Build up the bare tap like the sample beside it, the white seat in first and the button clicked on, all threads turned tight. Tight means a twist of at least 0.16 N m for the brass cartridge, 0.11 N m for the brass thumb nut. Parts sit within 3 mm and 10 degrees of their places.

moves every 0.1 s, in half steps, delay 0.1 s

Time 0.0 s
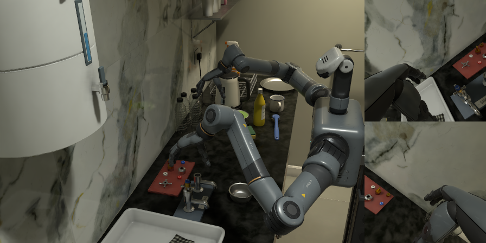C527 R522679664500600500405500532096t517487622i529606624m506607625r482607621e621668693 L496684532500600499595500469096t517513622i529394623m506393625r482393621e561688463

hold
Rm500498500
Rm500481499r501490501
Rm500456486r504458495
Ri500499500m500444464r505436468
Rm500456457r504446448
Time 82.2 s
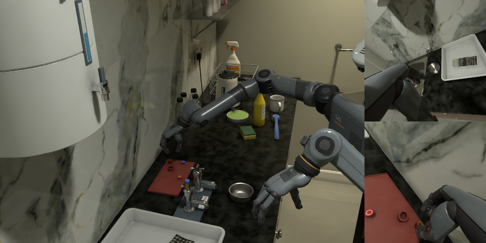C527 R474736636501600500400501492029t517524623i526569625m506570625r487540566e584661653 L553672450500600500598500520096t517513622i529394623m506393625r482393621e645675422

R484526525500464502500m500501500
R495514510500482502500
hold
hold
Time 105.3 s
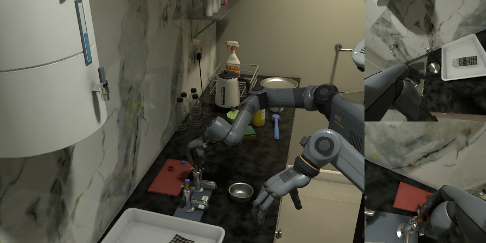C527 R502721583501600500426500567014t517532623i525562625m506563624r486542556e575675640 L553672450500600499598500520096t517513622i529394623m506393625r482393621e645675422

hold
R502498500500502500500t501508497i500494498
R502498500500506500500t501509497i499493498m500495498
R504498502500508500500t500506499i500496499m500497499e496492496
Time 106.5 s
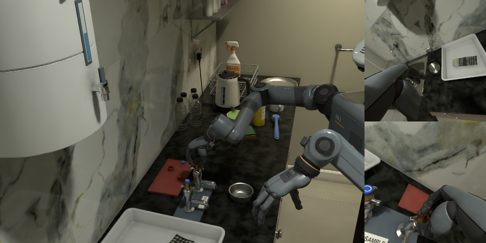C527 R503721583500600500409500542023t517528623i525567625m506567625r486543556e580673647 L553672450500600500598500520096t517513622i529394623m506393625r482393621e645675422

R502500502498394500500t500497500r500499505
R500500500498400500500r500499505
R498498502498408500500r500499504e515464517
R498498502498414500500r500499503
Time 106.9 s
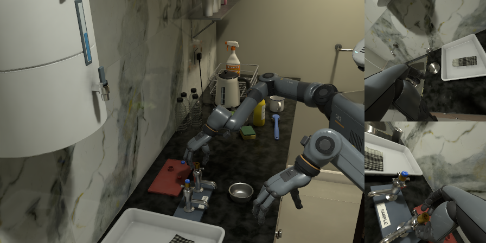C527 R503721584501600501406501466034t517522624i526572625m506572624r487541563e589666657 L553672450500600500598500520096t517513622i529394623m506393625r482393621e645675422

R498498504498416500500r500499502
R498498504498418500500
R498498500498414500500
R498498500500404500500
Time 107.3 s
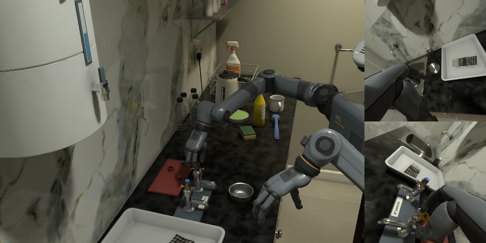C527 R503721584500600501445501416034t517521624i526572625m506572624r487540566e587663656 L553672450500600500598500520096t517513622i529394623m506393625r482393621e645675422

R498498500500398500500
R498500500500396500500e438518418
R498500498500396500500t500505500i500495500m500496500
R498500498502398500500t500511500i499489500m500490500
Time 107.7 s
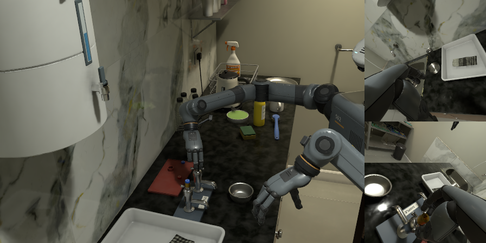C527 R503721585500600500517500401034t517521624i526572625m506572624r487540566e576669643 L553672450500600499598500520096t517513622i529394623m506393625r482393621e645675422

R500500500502408500500t500505499i500497499m500498499
R500500500502440500500t500501500i500498500m500499500
R500500502504470500500t500503500i500497500m500497500
R500500504504488500500t501506499i500496500m500496500
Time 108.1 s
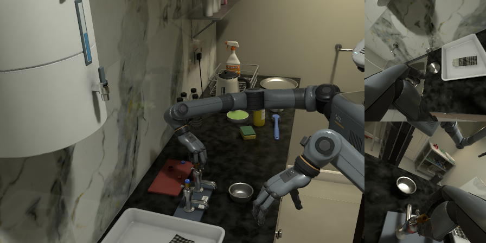C527 R502721584500600499572499431022t517528623i525566624m506567624r487540566e566669623 L553672450500600500598500520096t517513622i529394623m506393625r482393621e645675422

R500498502502514500500t502517495i499491497m500492497r500500497
R502500502502562500500t500499500i500498500m500498500r500500501e528502578
R502500502500600500500t500504499i500497499r500501500
R504498502500614500500t501511497i499493498m500495499r500500499
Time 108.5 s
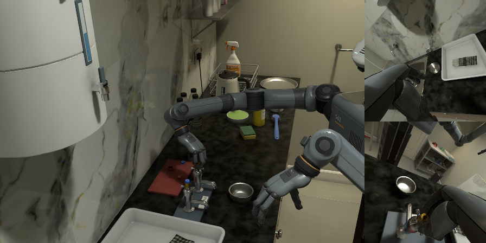C527 R502721584500600501561501421014t517532623i525563624m506563623r487540565e568669627 L553672450500600500598500520096t517513622i529394623m506393625r482393621e645675422

R504498502500614500500t502521493i499489496m500491496r500500497e572484609
R502500500498606500500t503518494m500490496r500500497
R502500500498600502500t503516495i499490497r500500497
R502500500500592502500t503514495m500491496r500500497
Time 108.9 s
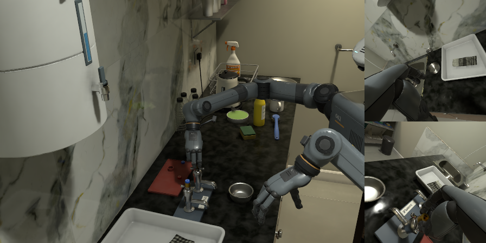C527 R503721584501600501482501402013t516533623i525562624m506563624r487540564e581666650 L553672450500600500598500520096t517513622i529394623m506393625r482393621e645675422

R502500500500584500500t502514496i499491498m500492497
R502500500498580500500t502513496m500493497r500500497
R502500500500584502500t502512496i499492497
R502500498500588502500t502511497i499492498r500501497
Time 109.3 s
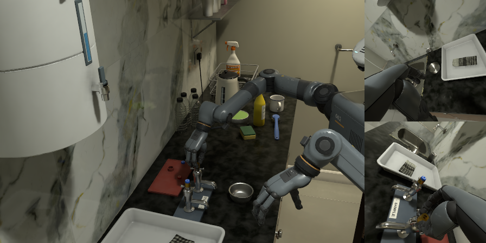C527 R503721584501600500426501433013t517533623i525563625m506563624r487540561e589662657 L553672450500600500598500520096t517513622i529394623m506393625r482393621e645675422

R502500498500596502500t501509498i499493498m500494498
R500500498500606502500r500501498
R500500498502614500500t501508498r500501499
R498500500502616500500t501507498r500501499e441530432
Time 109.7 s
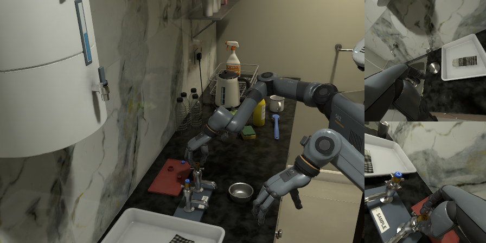C527 R503721583501600499400501499014t517533623i525563625m506564624r487541558e586667655 L553672450500600499598500520096t517513622i529394623m506393625r482393621e645675422

R500500500502600502500t501504499i500496499m500497499
R502500500504564502500t500501500i500499500m500501500r500499500
R502500500502532500500t500499500i500501500r500499501
R502500500502512500500t500499500i500502500m500502500
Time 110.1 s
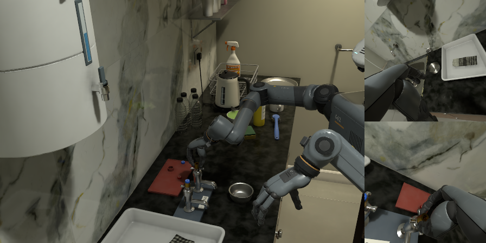C527 R503721583500600500423500564015t517532623i525563625m506564624r487542557e576672642 L553672450500600500598500520096t517513622i529394623m506393625r482393621e645675422

R502500502502482500500t500498500i500502500m500502500
R502500502500432498500t500498500i500503500m500503500
R502500504500398498500t500492500i501508500m500508500r500499503
R504498504500386500500t500491500r500499505e559464570
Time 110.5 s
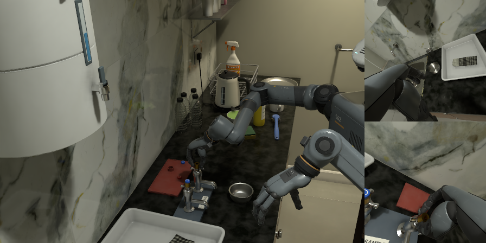C527 R503721583501600500413501549020t517530623i525566625m506567625r487541558e578671646 L553672450500600500598500520096t517513622i529394623m506393625r482393621e645675422

R502498502498388502500m500504500r500499506
R500498502498398502500i500501499r500500506e537460537
R498498502498408500500
R498496502498414500500
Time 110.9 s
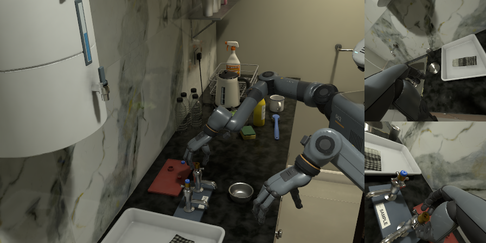C527 R504722584501600501405501469034t517522623i526573625m506573625r487540564e589664657 L554672450500600500598500520096t517513622i529394623m506393625r482393621e645675422

R498496502498418500500r500500501
R498498504498420500500r500500501
R498498500498416500500
R498498498500412500500e461544461
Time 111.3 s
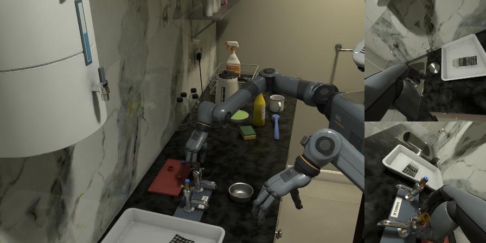C527 R503722584501600501442501419034t517521623i526572624m506572625r487540566e588662656 L553672450500600500598500520096t517513622i529394623m506393625r482393621e645675422

R498498500500406500500
R498502502500396500500
R498500500500388500500t500504500i500497500m500495500
R498500500502384500500t500510500i499491500m500490500
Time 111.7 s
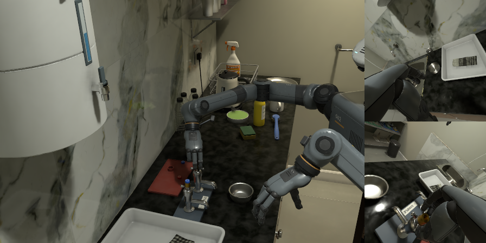C527 R503721585500600500510500400034t517521623i526572624m506572625r487540567e577670645 L553672450500600499598500520096t517513622i529394623m506393625r482393621e645675422

R498500498502398500500t500510500i499489500m500490500
R500498498502434500500t500505499i500498500m500498499r500500499
R502498500504468500500t501514496i500495498m500494497r500500497
R502498504504486500500t502523492i499491497m500490496
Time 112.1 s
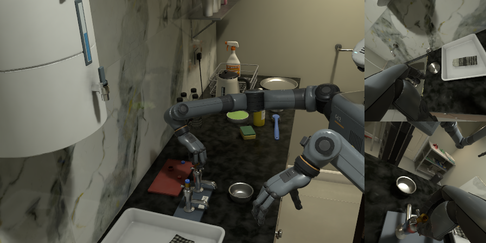C527 R502721584500600499572499431018t517529624i525564624m506563625r487540567e566670623 L553672450500600500598500520096t517513622i529394623m506393625r482393621e645675422

R500500504502514500500t503526491i499488497m500488496r500500497
R502500500502562500500t504524491m500489496r500500497e528506576
R504500502502600500500i499490497m500488495r500500497
R506500502500614500500t503520493i499491497m500490496r500500497
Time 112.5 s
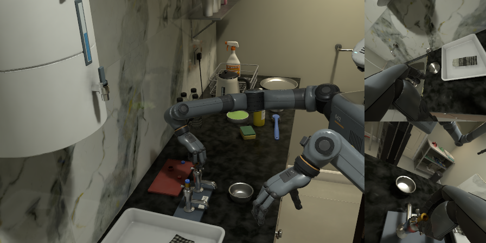C527 R502721584500600501561500421012t517533623i525563624m506562624r487540563e568670628 L553672450500600500598500520096t517513622i529394623m506393625r482393621e645675422

R504500502500616500500t502517494i499492498m500491497r500500497e572488611
R504500502500610500500t502515495i499493498m500492497
R504500500498602500500t502513496i500494498m500493497r500501497
R504502500498594500500t501511496i500494498m500494497
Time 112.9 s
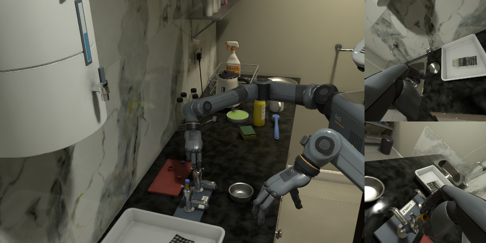C527 R503721584501600501480501402013t517533623i525563624m506563624r487540559e582668650 L553672450500600500598500520096t517513622i529394623m506393625r482393621e645675422

R504502500500586500500t501510497i500495498
R504500498500584500500r500501499
R502500498500584502500t502511497m500492497
R502500498500586502500t502513496i499493498m500491496r500501499
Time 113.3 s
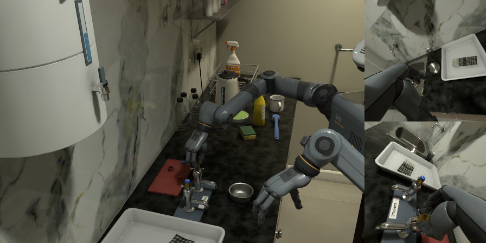C527 R503721584501600500424501435014t516533623i525563624m506563624r487542557e589664658 L553672450500600500598500520096t517513622i529394623m506393625r482393621e645675422

R502500498500594502500
R500500498502606500500m500490496
R500500498502614500500i499492498
R498500498502616502500
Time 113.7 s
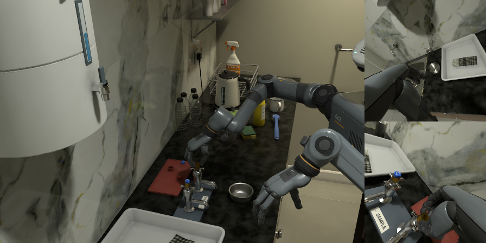C527 R503721583501600500400501502013t517534623i525564624m506563624r486543556e586669654 L553672450500600499598500520096t517513622i529394623m506393625r482393621e645675422

R500500498502596502500
R500498500502558500500m500492497e469512454
R500498500502528500500
hold
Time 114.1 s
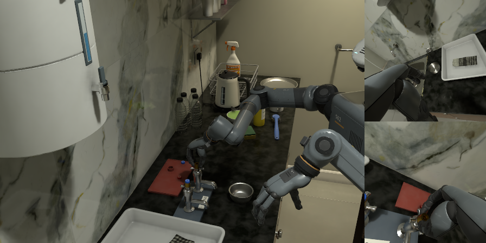C527 R503721583501600499423501564013t517533623i525563624m506562624r486543556e576675642 L553672450500600500598500520096t517513622i529394623m506393625r482393621e645675422

Rt501510497i500495498m500494498
Rt501507498i500496499m500495498
hold
R502500500500504500500
R502500500500508500500t500508498
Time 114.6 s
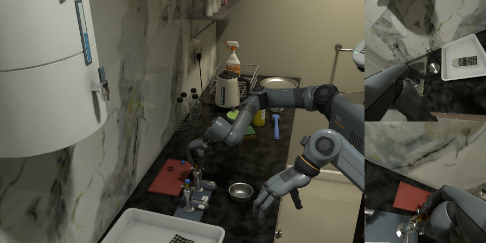C527 R503721583500600500426500567014t517533623i525564624m506563624r486543556e575676640 L553672450500600500598500520096t517513622i529394623m506393625r482393621e645675422

R500500500500510500500t500504499i500498499m500497499
Rt499500500i500499500m500500501
R502500500500504500500t500499500i500501500m500501500
Rt500498500i500502500m500502500
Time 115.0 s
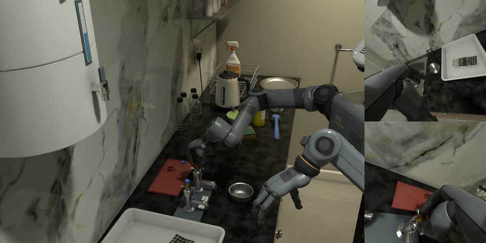C527 R503721583500600500430500571015t517532623i525564624m506563624r486543556e575676639 L553672450500600500598500520096t517513622i529394623m506393625r482393621e645675422

R500500502500478500500t500498500i500502500m500502499
R502500502500438500500t500497500i500503500m500503500
R502498502500410500500t500492500i501507500m500508500r500499504e545472567
R504498504500402500500t500492500i501506500m500507500r500498506
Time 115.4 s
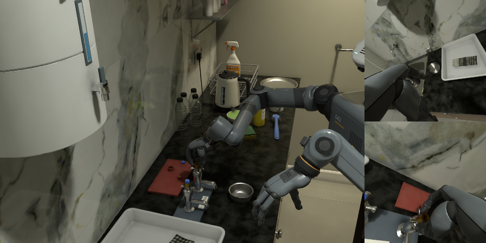C527 R503721583500600500416500555020t517530623i525566624m506566624r486543556e578675644 L553672450500600500598500520096t517513622i529394623m506393625r482393621e645675422

R504498504498400500500m500505500r500498508
R502500502498398500500
R500500502498402500500r500500504e532466532
R498498502498408500500t500499500r500500503e515460517
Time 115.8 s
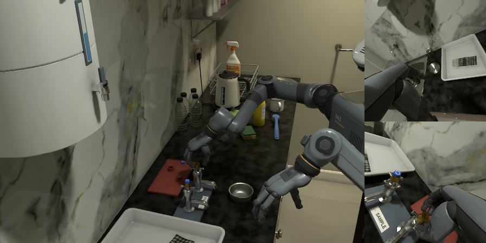C527 R504722583501600501401501483033t517522623i526572624m506572624r487540564e588669656 L553672450500600500598500520096t517513622i529394623m506393625r482393621e645675422

R498496502498414500500
R496496504498418500500
R496498502498418500500
R498498500500412500500t500506500i499495500m500494500
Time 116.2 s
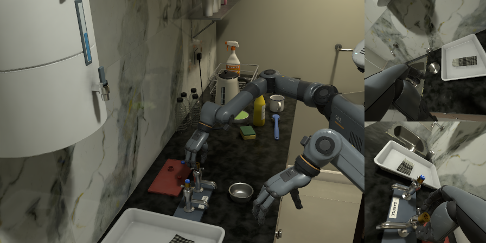C527 R503722584501600501433501426034t517522623i526572624m506572624r487540567e589663657 L553672450500600500598500520096t517513622i529394623m506393625r482393621e645675422

R498498500500406500500t500511500i499489500m500489500
R500500500498422500500t500501500i500500501m500500501
R500500500498452500500t501508499i500497500m500497499r500500499
R500498500500478500500t502515495i500494498m500494497r500500497
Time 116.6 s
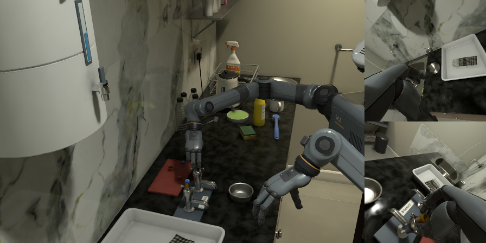C527 R503722584500600500491500400020t517529623i525565625m506565625r487540567e581668649 L553672450500600500598500520096t517513622i529394623m506393625r482393621e645675422

R502498500502492500500t503528490i499485495m500485494
R502500502502522500500r500500497e511486515
R502500500502564500500t502521492r500500497
R502500500500588500500r500500497
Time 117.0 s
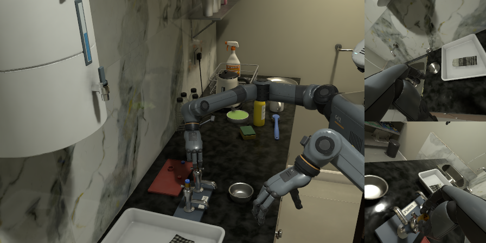C527 R503722584500600500494500400012t517534622i525562623m506564623r487540564e580668648 L553672450500600499598500520096t517513622i529394623m506393625r482393621e645675422

R502500500500588500500m500489496r500500497
R500500500500584500500i499491497r500500497
R500500500500582500500t502519493
R500500500500580502500t502518493i499492498m500489496r500501497
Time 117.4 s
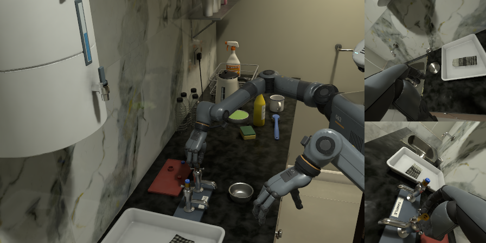C527 R503721584501600501435501424012t517535622i525563623m506564624r487540560e588663657 L554672450500600500598500520096t517513622i529394623m506393625r482393621e645675422

R500500500500586502500m500490496
R500500498500594500500t502517494
R498500500500598500500t502516494r500501499
R498500500500598500500t502515495i499492498m500490496
